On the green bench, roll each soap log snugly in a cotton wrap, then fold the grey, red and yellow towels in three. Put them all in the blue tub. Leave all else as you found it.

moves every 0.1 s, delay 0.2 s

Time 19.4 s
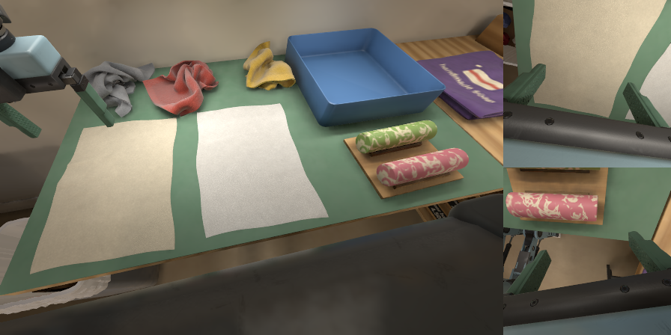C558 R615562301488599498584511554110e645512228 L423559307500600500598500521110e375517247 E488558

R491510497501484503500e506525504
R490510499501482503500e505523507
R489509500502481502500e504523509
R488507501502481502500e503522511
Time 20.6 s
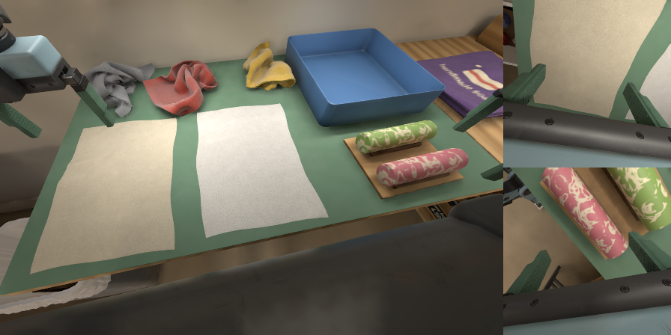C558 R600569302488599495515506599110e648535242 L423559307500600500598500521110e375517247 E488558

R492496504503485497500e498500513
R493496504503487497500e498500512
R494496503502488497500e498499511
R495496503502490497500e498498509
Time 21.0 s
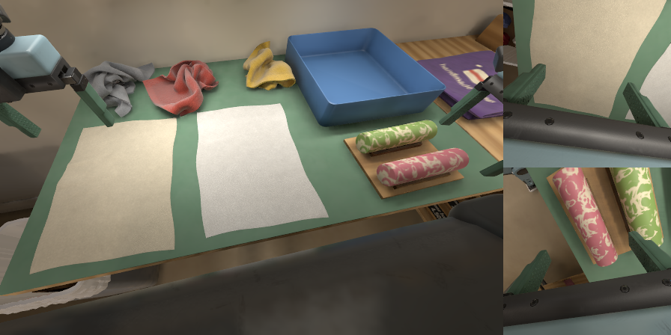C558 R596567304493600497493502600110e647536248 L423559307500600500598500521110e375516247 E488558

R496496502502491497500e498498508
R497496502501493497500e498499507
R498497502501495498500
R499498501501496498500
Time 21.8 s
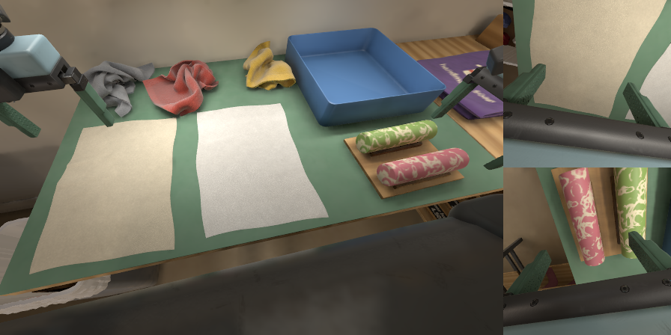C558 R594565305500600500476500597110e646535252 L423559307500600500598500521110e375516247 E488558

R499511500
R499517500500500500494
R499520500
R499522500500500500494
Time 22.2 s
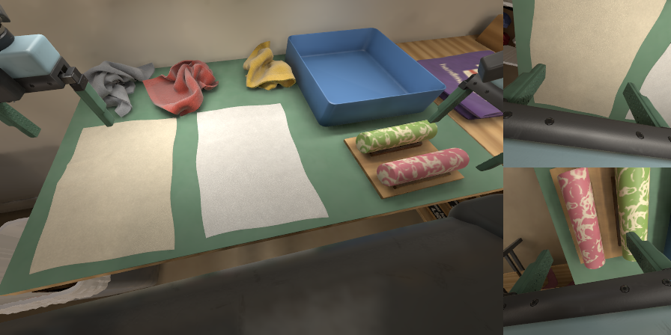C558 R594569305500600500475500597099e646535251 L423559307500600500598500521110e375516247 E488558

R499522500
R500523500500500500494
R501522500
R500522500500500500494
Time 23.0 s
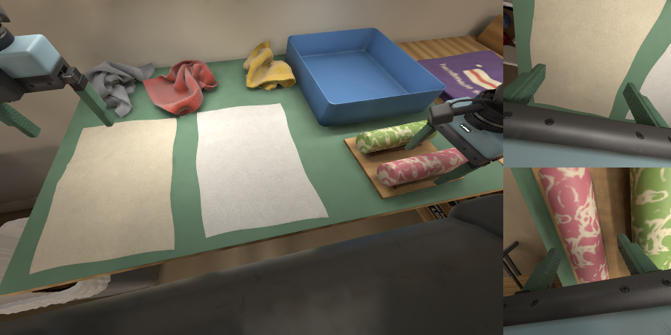C558 R594588305500600500475500597075e647537249 L423559307500600500598500521110e375516247 E488558

hold
hold
R500500500500500500494
hold
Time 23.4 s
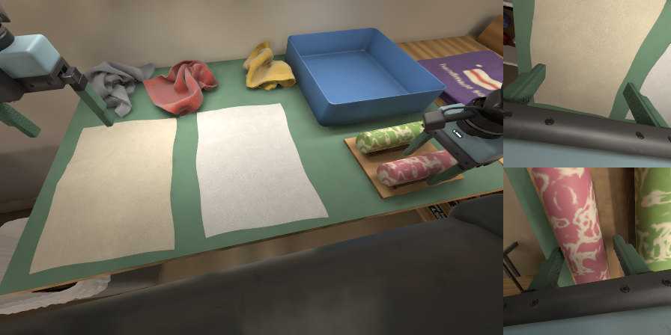C558 R594590305500600500475500597070e647537249 L423559307500600500598500521110e375516247 E488558

R500500500500500500494
hold
R500500500500500500494
hold
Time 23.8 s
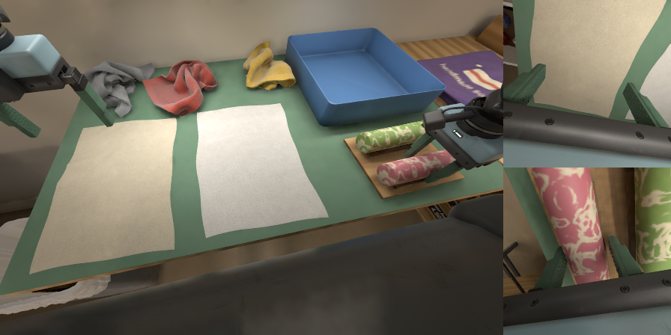C558 R594590305500600500475500597058e647537249 L423559307500600500598500521110e375516247 E488558

R500500500501500500494
hold
R500500501500500500500
hold
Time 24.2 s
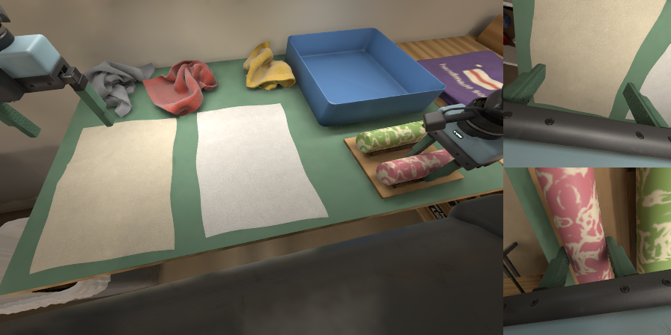C558 R594590305500600500475500597050e647537248 L423559307500600500598500521110e375516247 E488558

R500500501500500500494
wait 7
R499493501
R499484500
R498477499
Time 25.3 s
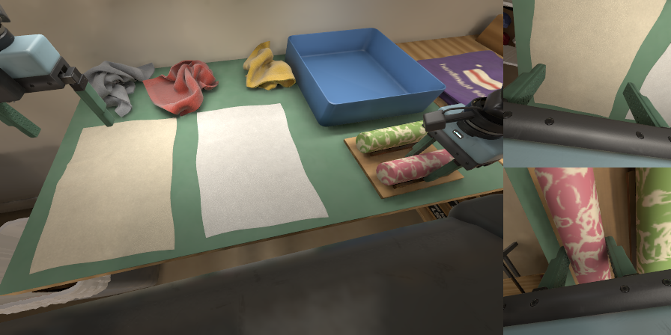C558 R594590305500600500475500597050e647537248 L423559307500600500598500521110e375516247 E488558

R496473499
R489472499
R482474498
R471481498
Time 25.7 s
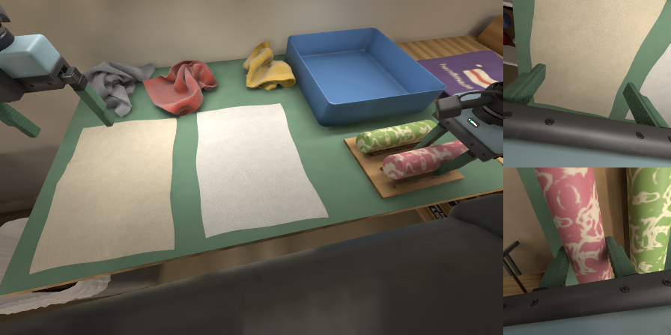C558 R592580305500600500475500597050e646536251 L423559307500600500598500521110e375516247 E488558

R462488498
R457492499e484493538 Le500501500
R455494499
R456495500
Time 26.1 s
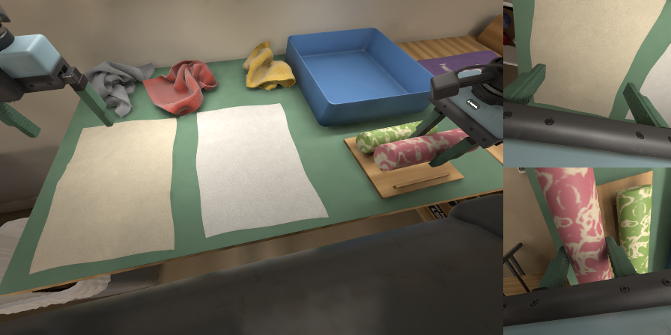C558 R578573304500600500476500597050e641534265 L423559307500600500598500521110e375517247 E488558

R456497500
R455498501
R456499501
R456501502500501500500e466494535
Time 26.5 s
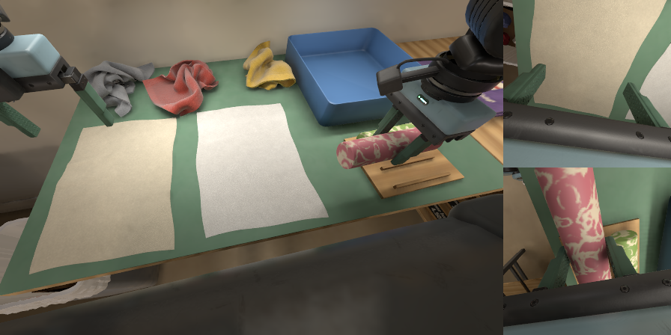C558 R559571303500600500475500597050e629532282 L423559307500600500598500521110e375517247 E488558

R456502503e464492532
R456502504
R456504505500501501500
R457506505
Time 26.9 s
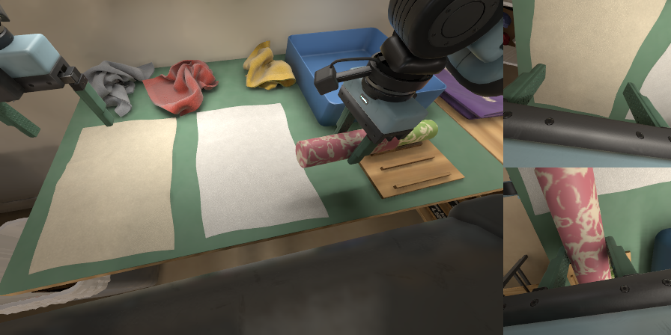C558 R540572304500600500476500597050e613529297 L423559307500600500598500521110e375517247 E488558

R457506505501501500500
R458508505501501500500e460499518
R459509505e461501515
R463511504500501501500e465502511
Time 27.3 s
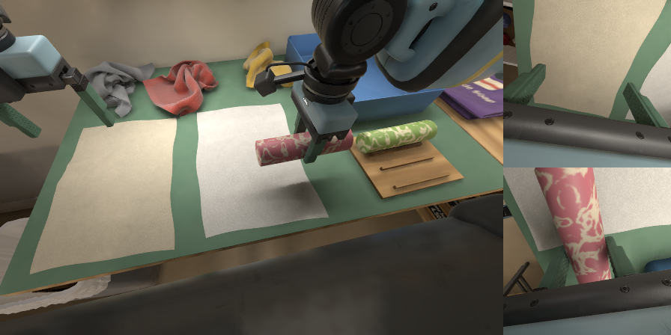C558 R521575306500600500478500598050e595530306 L423559307500600500598500521110e375517247 E488558

R467513503
R476517502
R485520501500500500500
R490518501
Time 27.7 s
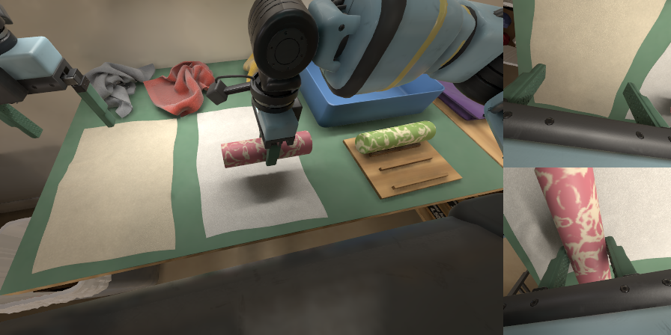C558 R505582308500600500479500598050e582533311 L423560307500600500598500521110e375517247 E488558

R493515500
R496508500
R499502500
hold
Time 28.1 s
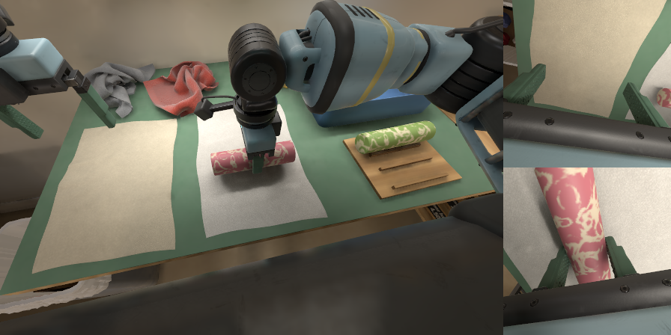C558 R501590308500600500479500598050e578537311 L423560307500600500598500521110e375517247 E488558

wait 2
R500500500
R500501500
R500502500
R500501500
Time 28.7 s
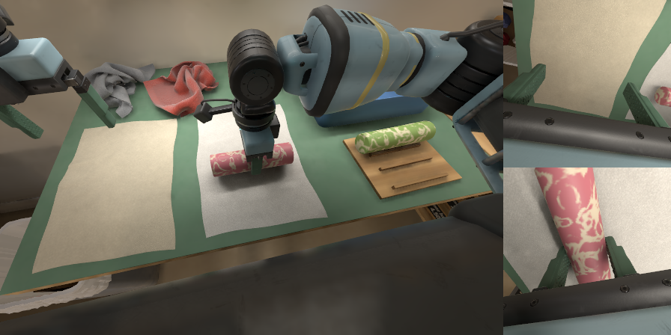C558 R501590308500600500479500598050e578537311 L423560307500600500598500521110e375517247 E488558

R500501500
R500501500
R500501500
R500501500
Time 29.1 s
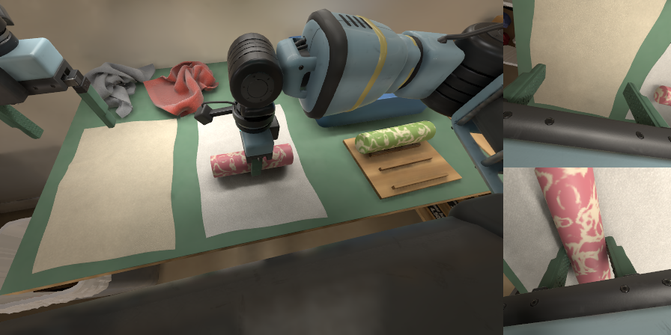C558 R501592308500600500479500598050e578538311 L423560307500600500598500521110e375517247 E488558

R500501500
R500501499
R500501499
R500501500
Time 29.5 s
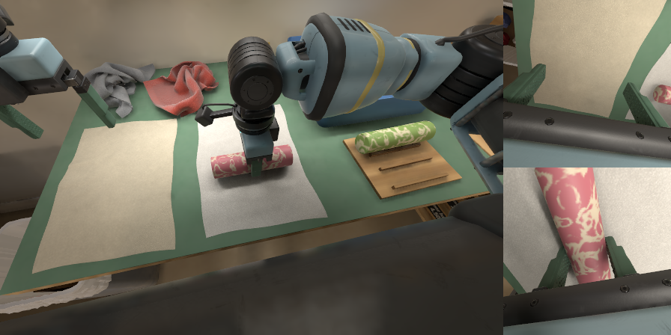C558 R501593308500600500479500598050e578538311 L423560307500600500598500521110e375517247 E488558

R500502500
hold
R500499500
hold
hold
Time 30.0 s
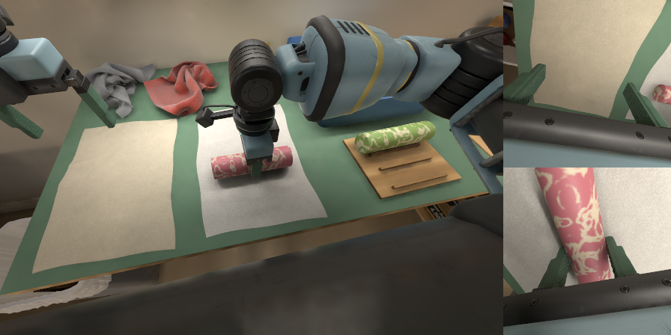C558 R501593308500600500479500598050e578539311 L423560307500600500598500521110e375517247 E488558

hold
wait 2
R501500500500501500510 L503500497500502500500
R501500500500501499522 L505500494500505500496
L507501493500507500500
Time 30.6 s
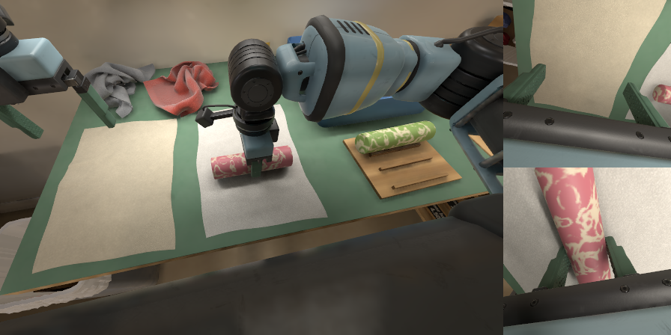C558 R501593308500600500480500598056e579539311 L423560306500600500598500520110e375517247 E488558

L508501492500508500495
L510501491500509500500
L512502490500510500495
R500496500 L514503489500511500500
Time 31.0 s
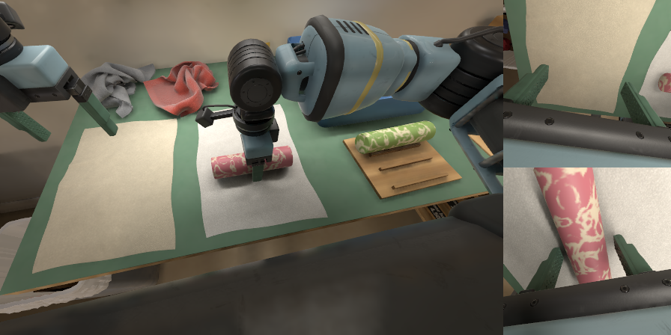C558 R501593308500600500480500598072e578538311 L427560303500600501600500508103e375517247 E488558

R500493500 L515503488500512500496
R500490500 L516503487499513500500
R500488500 L517504487499514500495
R501486500 L518505488500515499500
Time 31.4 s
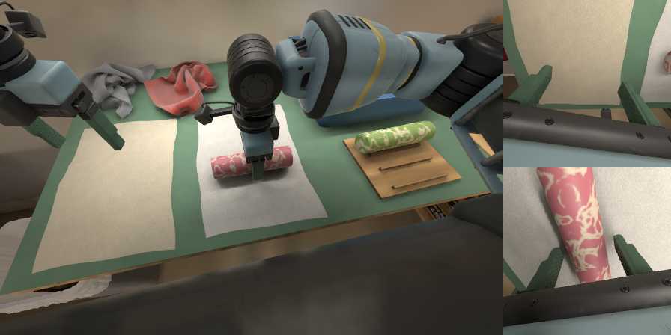C558 R501590308501600500480500598072e578537311 L433562298500600500600500490094e375518248 E488558

R501484500 L519506488500515499495e504499505
R503482500 L520506488500515500500e506497507
R505482500 L520506488500515500495
R508486494 L520507489500515500500
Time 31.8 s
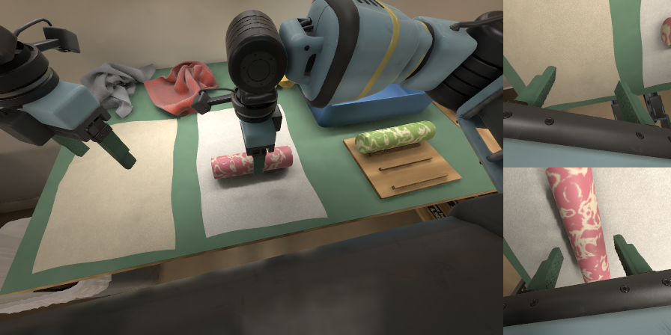C558 R502583309501600500480500598072e579534311 L441564292500600500595500468084e377518251 E488558

R512490489 L520507489500515500495
R514494485 L521507490500515500500
R514496484 L521508490499515500495
R513497484 L521509491499515499500
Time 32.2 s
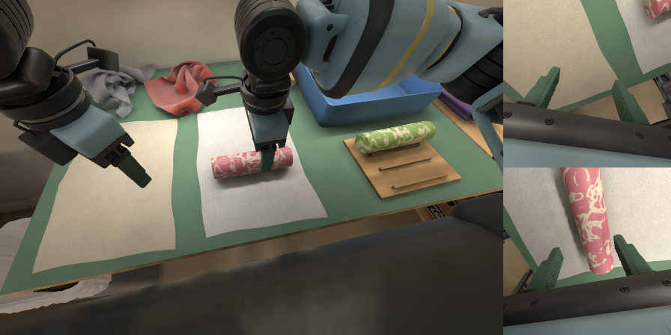C558 R506579304500600500480500598072e583532310 L450568288500600501585501447074e381518255 E488558

R514498485500500500497 L520508492500515499495
R515499485 L521508491500515500500e513500513
R516500485500500500493e515497495 L522509492500515500495e514499513
R516502486 L522509493500514500500
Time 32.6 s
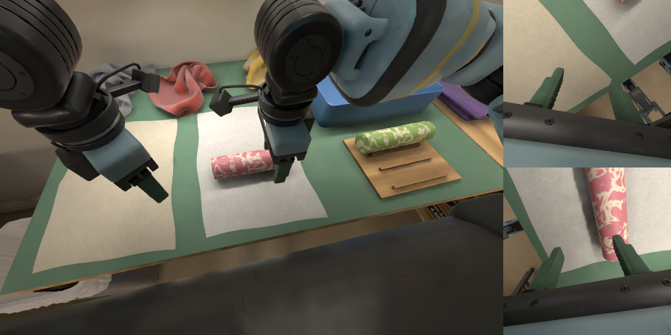C558 R513578298500600500480500598069e589531309 L459571284500600500570500429064e386519261 E488558

R516504487500500500493 L522509493500515500494
R516506487 L524509493500515500500
R516506488499500500493 L527510494500515499495
R516508488 L528511494500515499500
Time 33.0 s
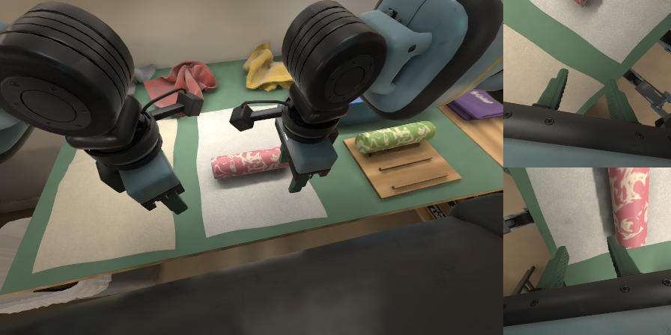C558 R520579292500600501480499598055e595531307 L469575281500600500553500415053e394520268 E488558

R514510489500500500492 L527511495500514500496
R512513490 L524512496500513500500
R509515491 L520514497500513500497
R505516494 L514515498500511500500
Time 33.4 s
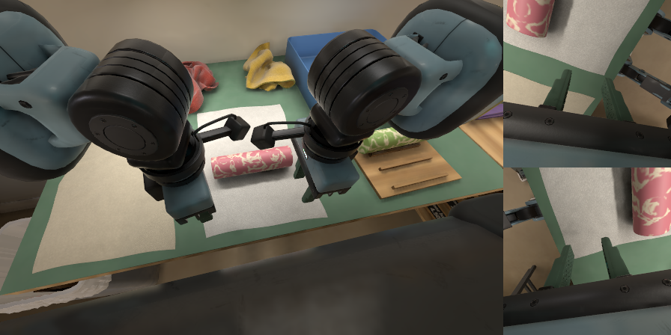C558 R526583287500600500480500598040e601534304 L481580279500600500533500406044e404523275 E488558

R501515497 L509516498500509499500e510507505
R500514498 L506517499
R500512499e500504500 L503519499
R500511499 L502518499500500500500
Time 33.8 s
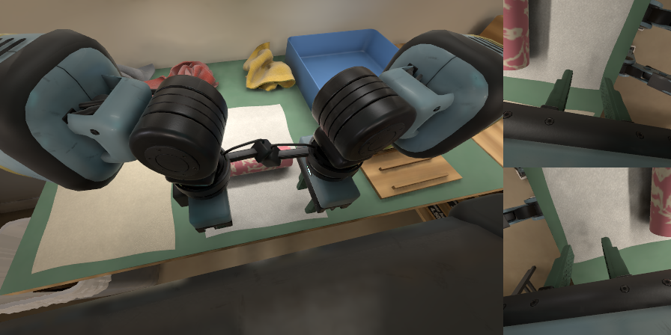C558 R527590285500600500480500598040e602538304 L486587278500600500521500402041e409526278 E488558

R500509500 L501515499
L501508500
R500501500 L500503500
R500500500
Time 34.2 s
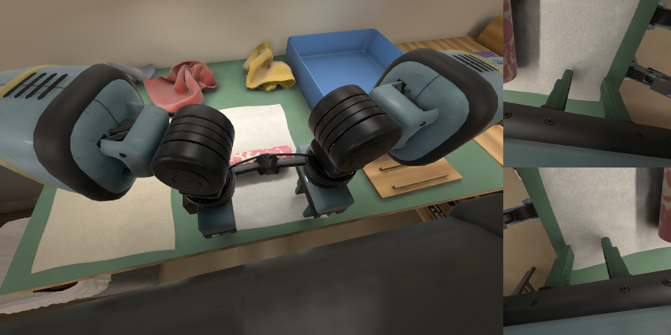C558 R527593285500600500480500598040e602539304 L486593278500600500521500402041e410530279 E488558

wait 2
R500501500 L500501500
R500502500 L500502500
R500503500 L500503500
R500503500 L500503500
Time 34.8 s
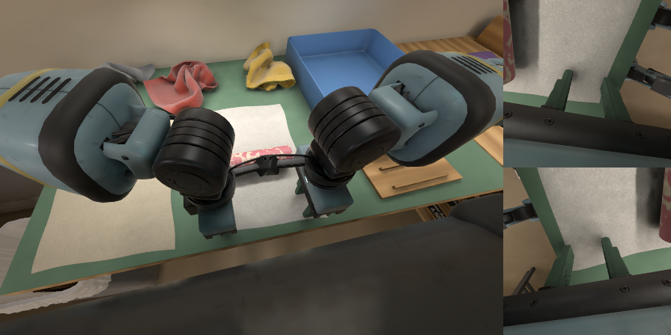C558 R527594285500600500480500598040e602540304 L486594278500600500521500402041e410531279 E488558

R500503500 L500503500
R500503500 L500502500
R500503500 L500503500
R500503500
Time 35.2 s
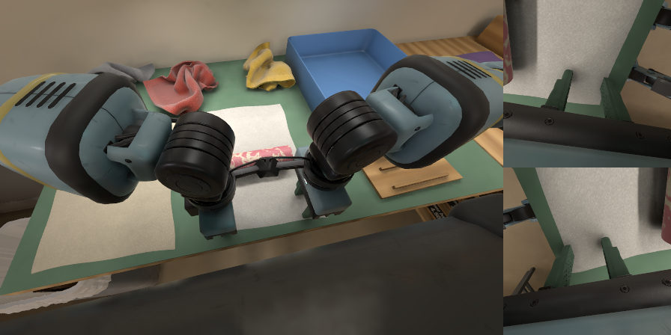C558 R527595285500600500480500598040e602541304 L486595278500600500521500402041e410531279 E488558

hold
R500502500
R500503501
hold
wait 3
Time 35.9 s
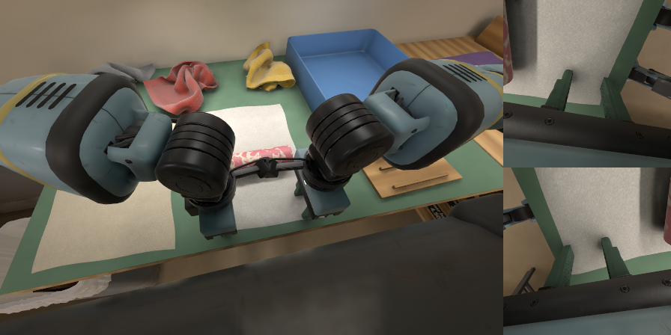C558 R527596285500600500480500598040e602541304 L486595278500600500521500402041e410531279 E488558

R500502501500500500496 L500503500500500500495
L500503501
R500503502501500500494 L500503502500500500496
R500503503 L499503503
R500503504500500499495 L499503503500500500495
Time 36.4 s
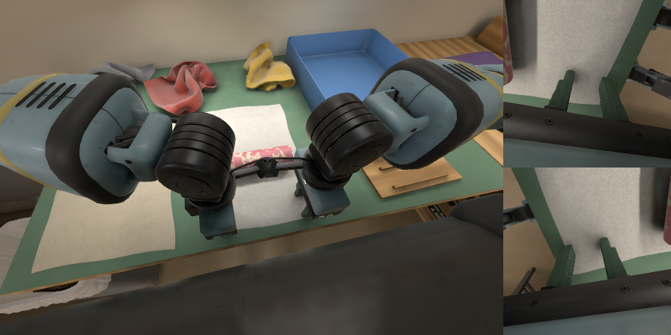C558 R527596285500600500480500598033e602541304 L486595278500600500521500402033e410531279 E488558

R499502505 L499503504
R499502505501500500497 L499503504500500500496
R500503504 L499503505
R500503504501500500495 L499503504500500500496
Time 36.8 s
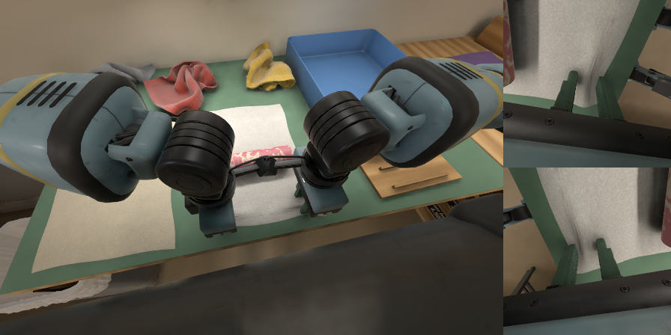C558 R527596286500600500480500598025e602541304 L486595279500600500521500402024e409531279 E488558

R499503505 L499503505
R499503505500500500496 L499503504500500500496
R499502505 L499503505
R500502505501501500492 L499503505500500500492
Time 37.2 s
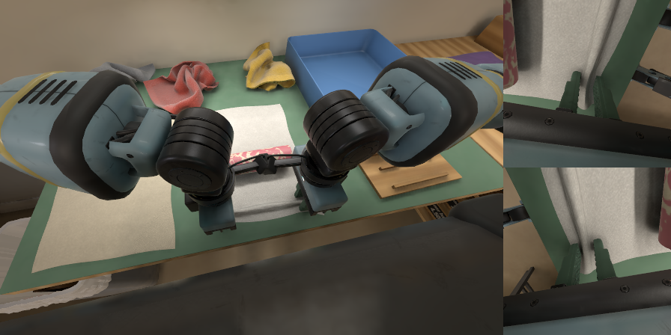C558 R527596287500600499479501598016e602541304 L486595280500600500520500402016e409532279 E488558

R499503506501501500492 L499503506500500500492
R499503507 L499503505500500500495
L499503505
R500502504
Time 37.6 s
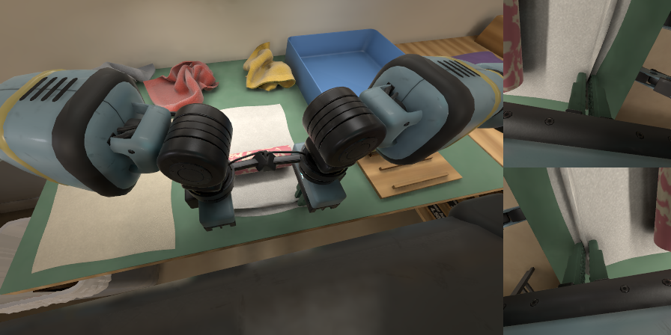C558 R526596288500600500480500598008e602541304 L486595281500600500520500402002e409532279 E488558

L499503503
R500503503
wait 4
R500501504 L499501503
R499499506 L499498504
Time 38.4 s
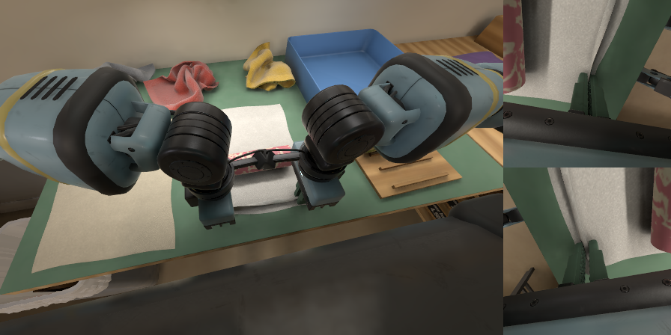C558 R526596289500600500480500598008e602541304 L485595282500600500520500402002e409532279 E488558

R499496506 L499495504
R499493505501499500500 L499493503501500501500
R499492505 L499491503
R499491505 L499490504
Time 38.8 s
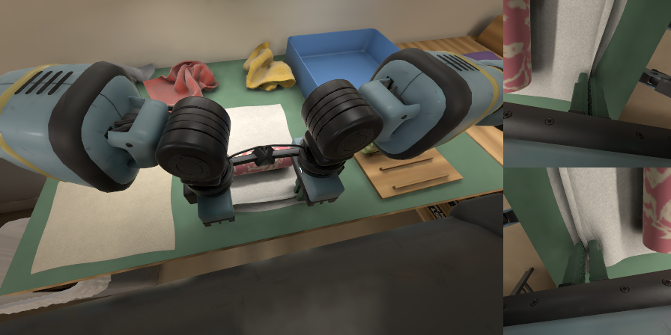C558 R526594290500600500480500598008e602540304 L485593283500600500520500402002e409531278 E488558

R499490506 L499489505
R498488506 L499488505
R498487505 L499487505
R499487505 L498488506
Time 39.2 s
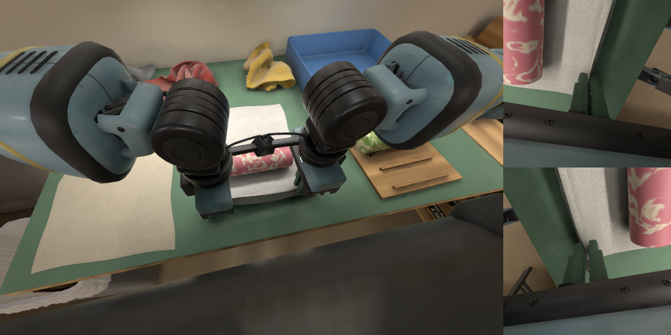C558 R525590293500600501480499598008e602538304 L485588285500600501520501402002e409528278 E488558

R499487506 L498488507
R499488507 L499489508
R498489508 L498490509
R498490510 L498491510
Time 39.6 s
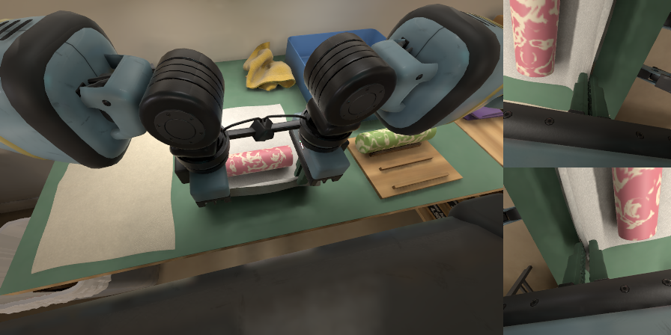C558 R525584296500600501480499598008e602535304 L484583288500600501520501402002e408526278 E488558

R498491511 L498492511e500493500
R498493512 L498492512
R497494513 L497493512
R497495513 L497496513
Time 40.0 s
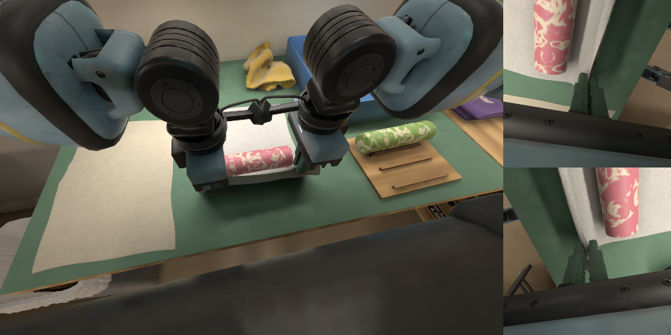C558 R524581300500600501480499598008e601534304 L483579292500600501520501402002e408524277 E488558

R497496513 L497497514
R498497513 L497498513
R498500514e497498501 L497501513
R497502514e498498501 L497503514
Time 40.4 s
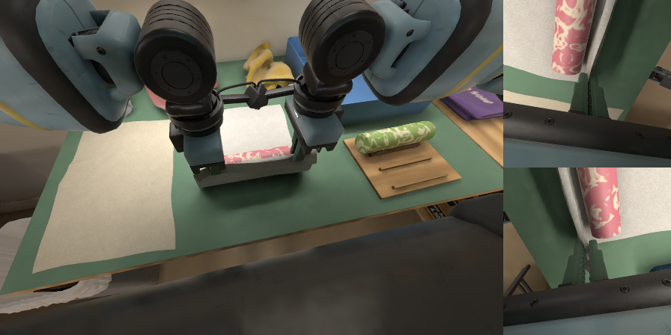C558 R523579306500600501480499598008e599533305 L482578298500600500520500402002e408524277 E488558

R497504514 L497504513
R498505513 L497504512
R498505511 L498505511
R498503510 L498504511
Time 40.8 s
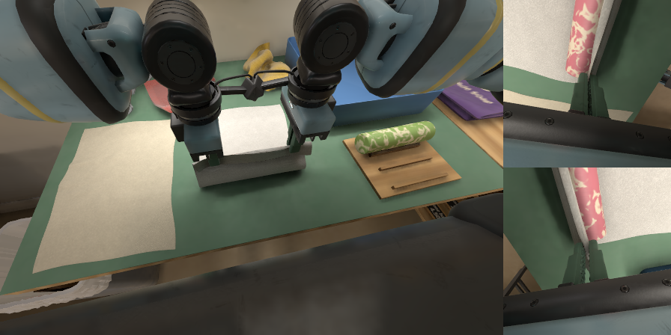C558 R522580312500600501480499598008e598533305 L481579304500600500520500402002e408525278 E488558

R498503509 L498503509
R498503508 L498503508
R498502507 L499502506
R499502505 L499502505
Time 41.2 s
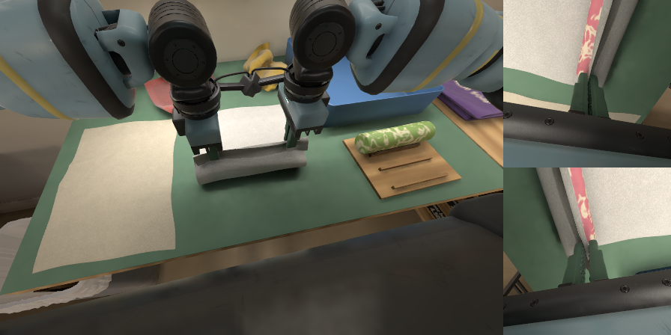C558 R521582316500600501480499598008e597534306 L480581308500600501520501402002e409527278 E488558

R500501503
hold
hold
hold
